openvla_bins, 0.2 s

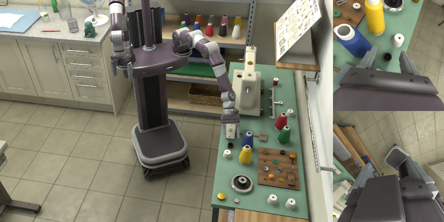R -244 -199 1856, 5 82 56, -89 -22 40, 94. L 357 141 1831, 6 100 -7, -100 6 0, 63. Base. Camera 1418, -4 -74 -67

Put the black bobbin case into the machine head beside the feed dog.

128 128 128 128 128 128 255 128 130 129 128 128 128 170 128 128 128
